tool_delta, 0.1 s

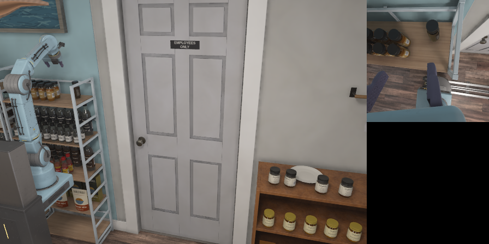R -754 348 1784, -1 77 64, 100 1 0, 72. Base. Camera 968, -1 38 92, 100 1 0

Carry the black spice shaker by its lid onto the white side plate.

R525518514491509508500
